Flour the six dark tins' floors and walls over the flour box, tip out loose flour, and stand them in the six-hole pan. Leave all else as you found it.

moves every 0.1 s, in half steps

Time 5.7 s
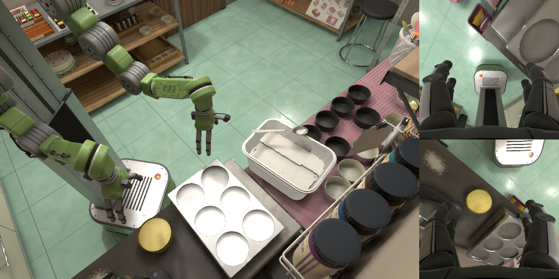C555 R412697337500600500522500598126t518426647i518574647m482574647r482426647e349660373 L478709402500600500478500402126t518574647i518426647m482426647r482574647e414664442

R497498501 L497498501t500499500i500501500m500501500r500499500
L503496510500500496500t500495500i500505500m500505500r500495500
L509494521500498489500i500505500m500505500r500495500
L520490537500494478500t500495500i500505500m500505500r500495500
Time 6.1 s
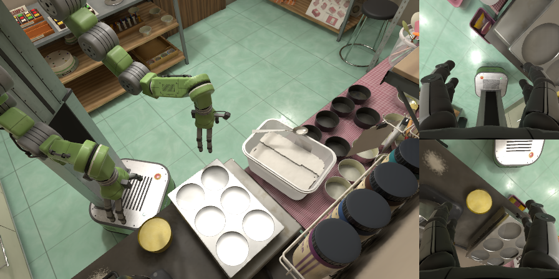C555 R412697337500600500522500598126t518426647i518574647m482574647r482426647e349660373 L480708405505600500479501402122t518569647i518431647m482431647r482569647e413665443

L530482556498492465500t500498500i500501500m500501500r500499500
L538470576498492454500t500490502i500516503m500516503r500484503
L542458588497490445500t500499500i500501500m500501500r500499500
L544448587496488441500t500494502i500512502m500512502r500488502
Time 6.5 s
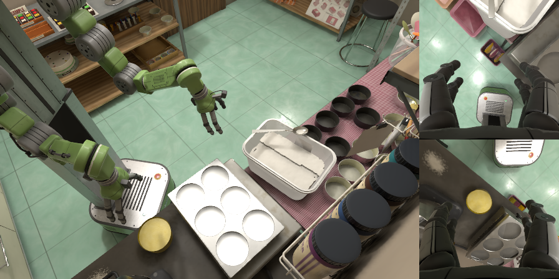C555 R412697337500600500522500598126t518426647i518574647m482574647r482426647e349660373 L490701421539592499487504401109t518564648i518439648m482439648r482561648e403672452

L545438579494490442500t500504499i500494498m500494498r500506498
L550434566494490447500
L555432553495492451500
L543438540495494457500
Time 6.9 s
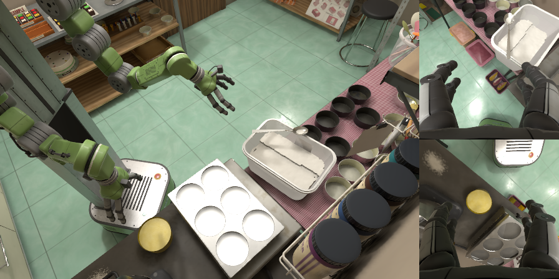C555 R412697337500600500522500598126t518426647i518574647m482574647r482426647e349660373 L502686434570571498495503400116t518566647i518435647m482435647r482565647e394677459

L519446535494494464500
L490452537496496471500
L464460540498496476500
L455470534498498482500
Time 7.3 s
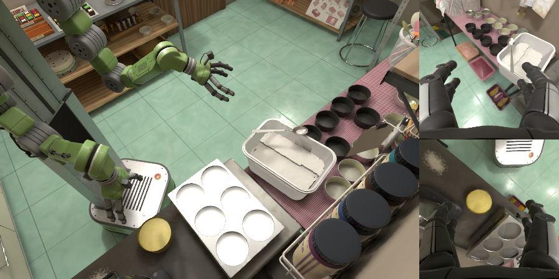C555 R412697337500600500522500598126t518426647i518574647m482574647r482426647e349660373 L499676442583556499498501400117t518567647i518434647m482434647r482566647e386680464

L461482524498498489500
L478490513
L492498505
hold
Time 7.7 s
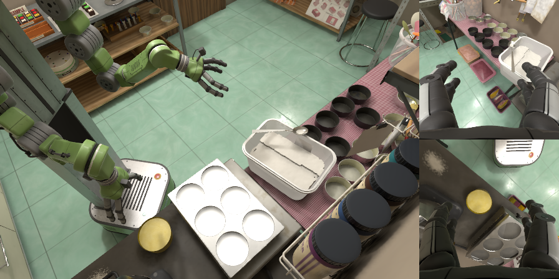C555 R412697337500600500522500598126t518426647i518574647m482574647r482426647e349660372 L495675444585553499499500400117t518567647i518434647m482434647r482566647e379681466

hold
hold
hold
hold
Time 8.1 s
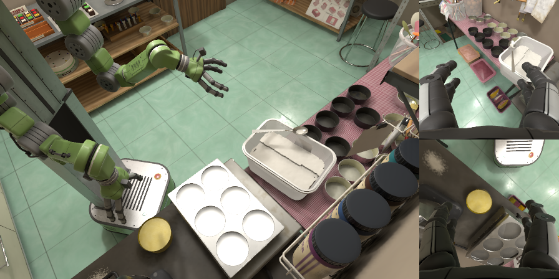C555 R412697337500600500522500598126t518426647i518574647m482574647r482426647e349660373 L495675444585553499499500400117t518567647i518434647m482434647r482566647e379681466

L495496502
hold
hold
R499500502
hold
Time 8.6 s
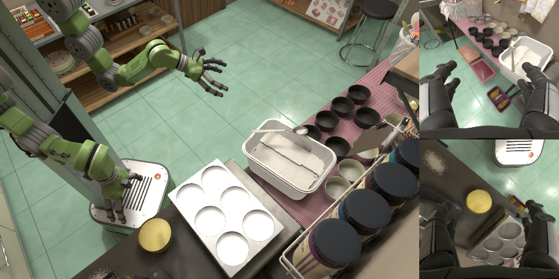C555 R412697337500600500522500598126t518426647i518574647m482574647r482426647e349660372 L495674444585553499499500400117t518567647i518434647m482434647r482566647e379681466

hold
B502503498
B504508495
B507515491
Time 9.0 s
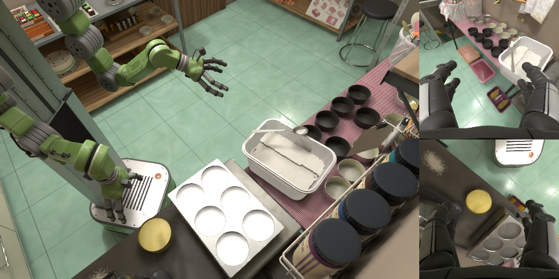C555 R412697337500600500523500597126t518426647i518574647m482574647r482426647e350660374 L495674444585553499498500400117t518567647i518434647m482434647r482566647e380681467

B511521487
B515526483
B517531480
B519537477
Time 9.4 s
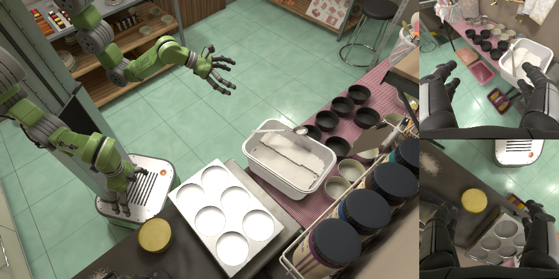C555 R416697344500600500527500596126t518426647i518574647m482574647r482426647e355660382 L504674446585553494493500400117t518567647i518434647m482434647r482566647e390681474

B522542474
B525546470
B528549468
B530553465
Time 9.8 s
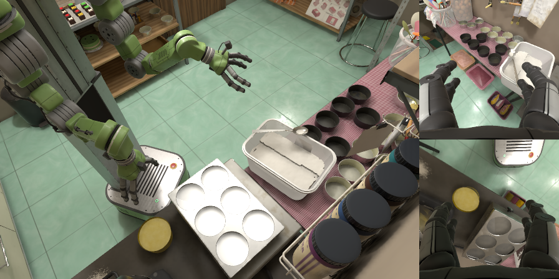C555 R423697354500600500535500593126t518426647i518574647m482574647r482426647e366660397 L520674448584553487485500401117t518567647i518434647m482434647r482566647e409681486

B532556464
B533559462
B534561461
B535563459
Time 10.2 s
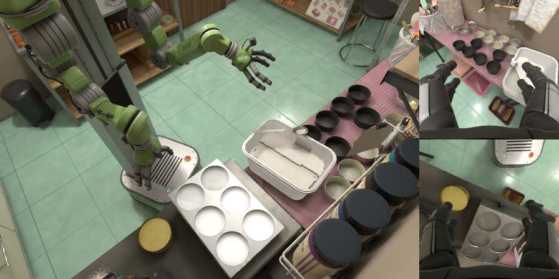C555 R435697365500600500546500589126t518426647i518574647m482574647r482426647e383660415 L542674448582553478474500403117t518567647i518434647m482434647r482566647e435681499

B536564458
B537564458
B537564459
B536564459
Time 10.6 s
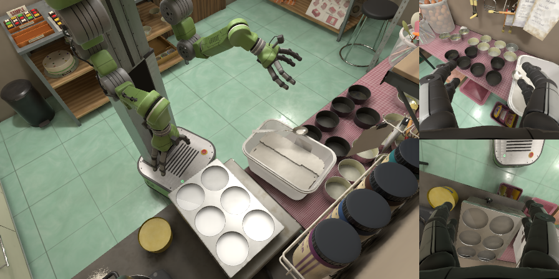C555 R448697377500600500556500583126t518426647i518574647m482574647r482426647e403660433 L565674446578553468462500408117t518567647i518434647m482434647r482566647e466681509

B535563459
B534561460
B533559462
B531556464
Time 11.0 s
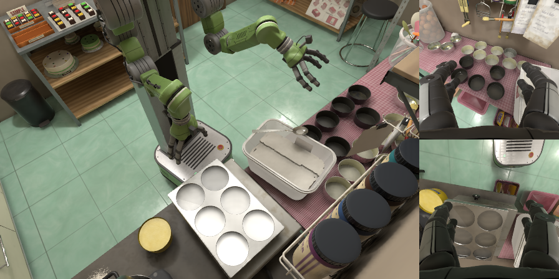C555 R463697387500600500566500575126t518426647i518574647m482574647r482426647e424660447 L587675441574553459451500413117t518567647i518434647m482434647r482566647e495681515

B530553466
B527549468
B525545471
B522541474
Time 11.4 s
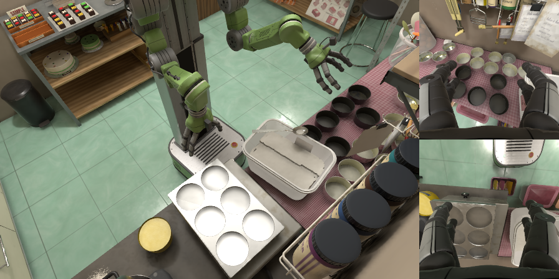C555 R474697392500600500572500569126t518426647i518574647m482574647r482426647e442660457 L602675436570553452444500417117t518567647i518434647m482434647r482566647e520681518

B520536477
B517531480
B514526484
B510520487
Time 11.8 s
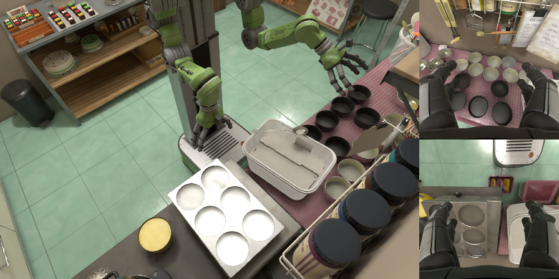C555 R484697396500600500577500564126t518426647i518574647m482574647r482426647e455660462 L615675431566553448438500421117t518567647i518434647m482434647r482566647e536681518

B507514491
B504508495
hold
hold
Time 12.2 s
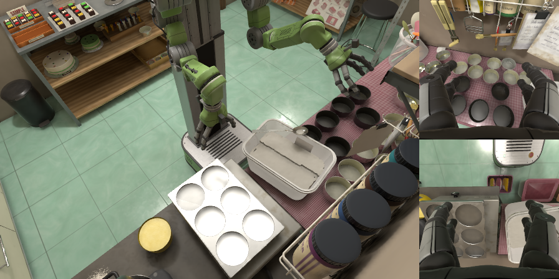C555 R486697397500600500578500562126t518426647i518574647m482574647r482426647e458660464 L617674429565553446437500423117t518567647i518434647m482434647r482566647e540681518

hold
hold
hold
hold
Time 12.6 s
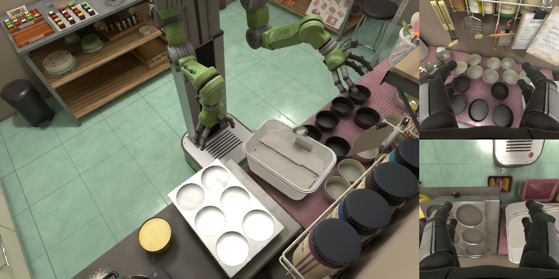C555 R485697397500600500578500563126t518426647i518574647m482574647r482426647e458660464 L617674429566553446437500423117t518567647i518434647m482434647r482566647e540681518

hold
hold
hold
R499498485500502500500 L495500496495496509500
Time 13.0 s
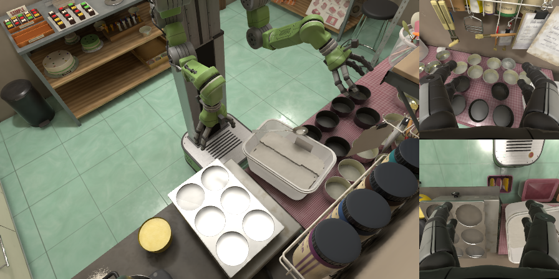C555 R486697397500600500578500563126t518426647i518574647m482574647r482426647e458660464 L617674429566553446437500423117t518567647i518434647m482434647r482566647e540681518

R501498464500504500500e512490468 L496502488490492520500e505500493
R499500435500508500500e517480449 L494506476483484534500e522494465
R489500410500512500500e520478429 L494508470478476547500
R468500396498520499500e516486418 L492512465472468558500
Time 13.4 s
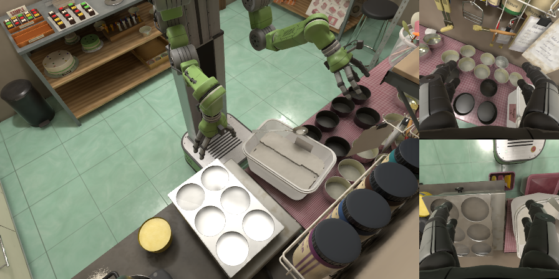C555 R485697384500600501581499558126t518426647i518574647m482574647r482426647e462657453 L616676425558562447449477417117t518567647i518434647m482434647r482566647e544679512

R442498397498526499500e506488421 L495512462467462565500
R411498420498532499500 L497514467466456568500
R385494446497536501500 L503512474467452567500
R367496474497540501500 L514512480468446563500
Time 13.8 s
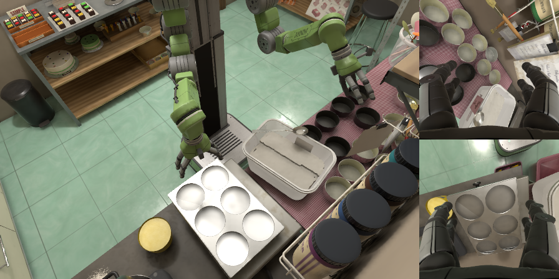C555 R468697366500600502592499538126t518426647i518574647m482574647r482426647e460655440 L615680417542573446497442419117t518567647i518434647m482434647r482566647e552676503

R357496495497542501500 L525512486471442562500
R355498512497542501500 L535514492472440558500
R355498523499542502500 L543516499475436555500
R357500534499542502500 L553516507478432554500
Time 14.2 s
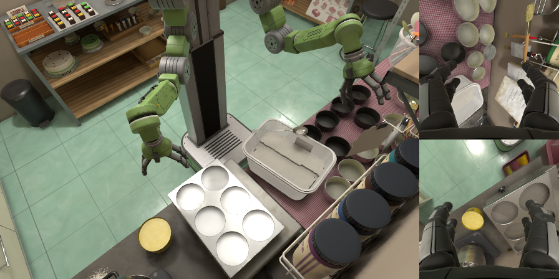C555 R438697367501600501600499509126t518426647i518574647m482574647r482426647e452655439 L622683414533579447556439443117t518567647i518434647m482434647r482566647e559673498

R362498542499542502500 L558514515479430550500
R378498546500538504500 L564514528482428547500
R397498547501532503500 L569514539485426546500
R427498537501522503500 L573514551488424543500
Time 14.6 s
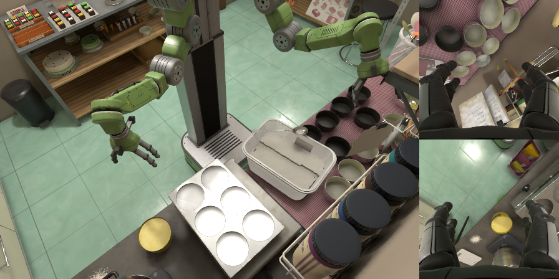C555 R412697376501600500598499481126t518426647i518574647m482574647r482426647e445656441 L635687419529583453592463492117t518567647i518434647m482434647r482566647e567669496

R454498526499514502500 L575514562493422540500
R477500515 L574514575499420538500
L569512584499422536500
L559512582501430530500
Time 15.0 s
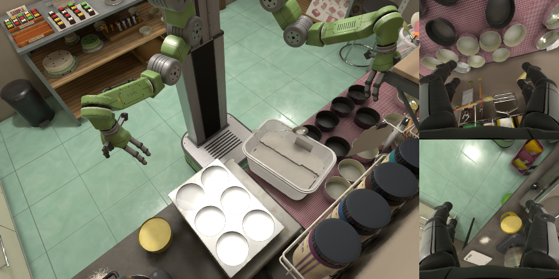C555 R405697379501600500597499475126t518426647i518574647m482574647r482426647e443656442 L649690432528590466591487541117t518567647i518434647m482434647r482566647e577664496

L549510574504442525500
R499498502 L534506558504458517500
L519502539505474510500
L508500520502488505500
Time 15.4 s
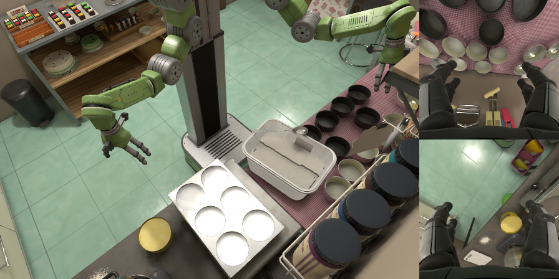C555 R405697379500600500597500475126t518426647i518574647m482574647r482426647e444656442 L659692447523595478568500573117t518567647i518434647m482434647r482566647e583660498

R499500502500502500500 L502498505502496501500
hold
hold
R499498502
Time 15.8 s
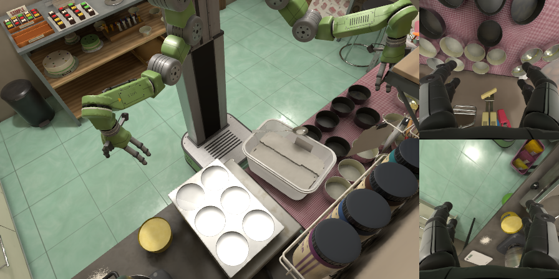C555 R405697379500600500597500474126t518426647i518574647m482574647r482426647e444656442 L660692447523595480567500574117t518567647i518434647m482434647r482566647e583660498

hold
hold
R499496504
hold
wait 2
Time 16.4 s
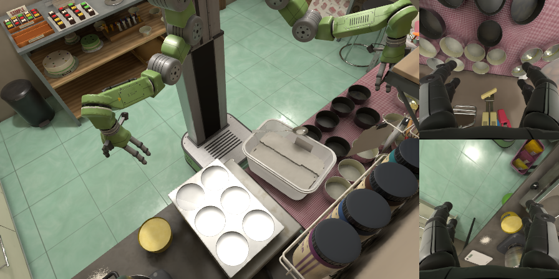C555 R405697379500600500597500474126t518426647i518574647m482574647r482426647e444656442 L660692447523595480567500574117t518567647i518434647m482434647r482566647e583660498

R497502501 L499502504
R497512501e501506498 L499510504e502512501
R499524502e500520500 L499524502e503526499
R501536503e500536500 L499536502e503538499
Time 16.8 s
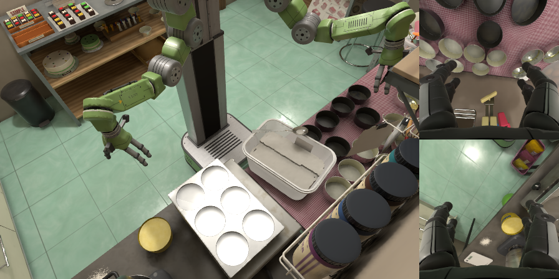C555 R405701379500600500597500474126t518426647i518574647m482574647r482426647e444658442 L660696448523595480567500574117t518567647i518434647m482434647r482566647e583663498

R499544502e501546498 L499546502e500544500
R499556502e500552500 L499556502e497548501
R499552502e500550500 L497552501e500546500
R499546502e501546498 L497544501e500544500
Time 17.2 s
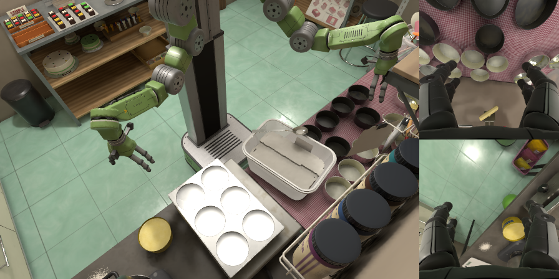C555 R405712379500600500597500474126t518426647i518574647m482574647r482426647e444668443 L659708447523595480567500574117t518567647i518434647m482434647r482566647e583673498

R499540502e501544498 L499538502e503542499
R499542502e501544498 L499542502e503542499
R499542502e501544498 L499542502e503542499
R499544502e501544498 L499544502e503544499
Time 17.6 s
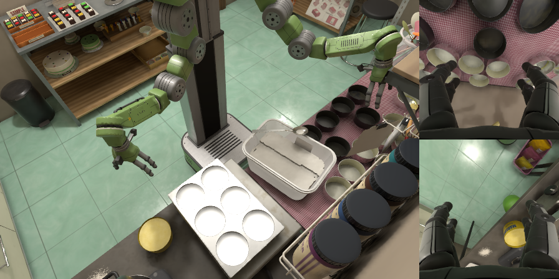C555 R405721379500600500597500474126t518426647i518574647m482574647r482426647e444678443 L659717447523595480567500574117t518567647i518434647m482434647r482566647e583682498

R499544502e501544498 L499542502e503544499
R499542502e501542498 L499540502e503542499
R499540502e501542498 L499542502e503542499
R499540502e501542498 L499540502e503542499
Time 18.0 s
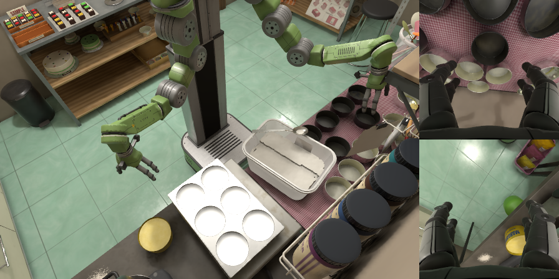C555 R405731379500600500597500474126t518426647i518574647m482574647r482426647e444687443 L660726447523595480567500574117t518567647i518434647m482434647r482566647e583692498

R499534502e499540497 L499534502e503540499
R500522500e499528497 L499522502e505530498
Re499512497
hold
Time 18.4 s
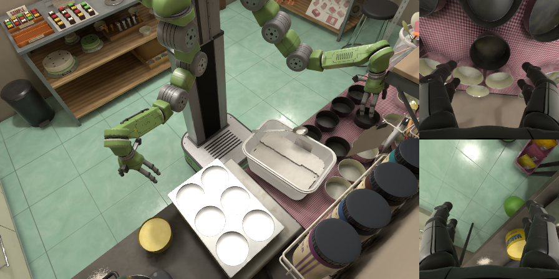C555 R405734379500600500597500474126t518426647i518574647m482574647r482426647e444693442 L660730447523595480567500574117t518567647i518434647m482434647r482566647e583698498

R499500504
hold
hold
L499508502
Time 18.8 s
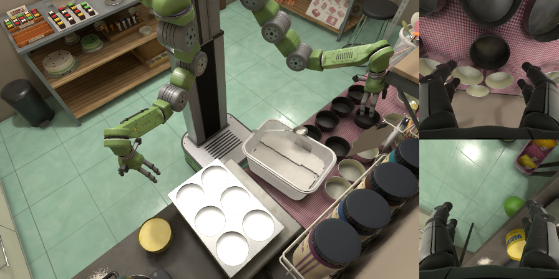C555 R405735379500600500597500474126t518426647i518574647m482574647r482426647e444693442 L660730447523595480567500574117t518567647i518434647m482434647r482566647e583698498

L499520502
L499536502499500502500
L501548503
L501552503
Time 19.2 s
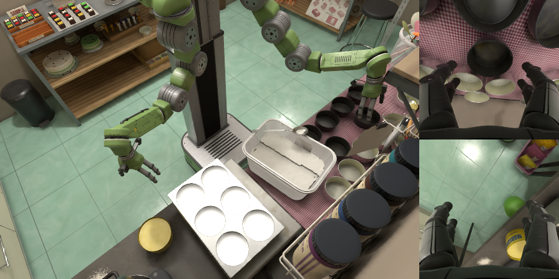C555 R405735379500600500597500474126t518426647i518574647m482574647r482426647e444693442 L660739448522595480567500574117t518567647i518434647m482434647r482566647e582699498

L499552502
L499546502
L499536502t500496500i500503500m500503500r500497500
L499524504t500491500i500508500m500508500r500492500
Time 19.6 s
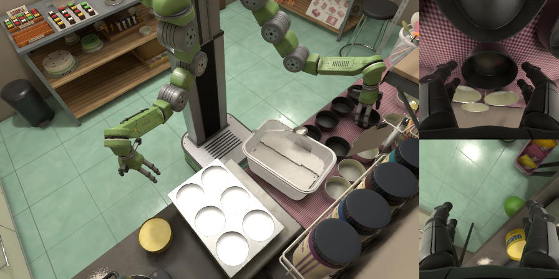C555 R405735379500600500597500474126t518426647i518574647m482574647r482426647e444693442 L660748448522595479567500574113t518564647i518436647m482436647r482564647e581701499

L499514504t500488500i500512500m500512500r500488500
L499506502t500491500i500512500m500512500r500488500
Lt500494500i500511500m500511500r500495500
Lt500496500i500505500m500499500r500501500
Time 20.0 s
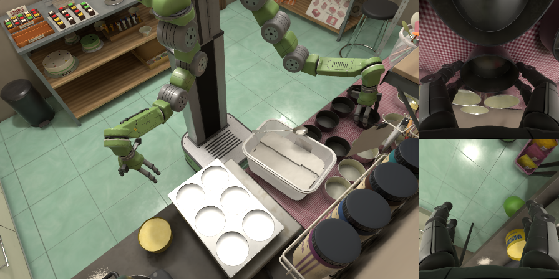C555 R405735379500600500597500474126t518426647i518574647m482574647r482426647e444693442 L660749448522595479567500574091t518555647i518447646m482444646r482558646e580702500

Lt500504500i500504500m500505501r500493501
Lt500497501i500513500m500515501r500481501
Lt500489501i500523499m500527500r500471500
Lt500486501i500526499m500528499r500470500
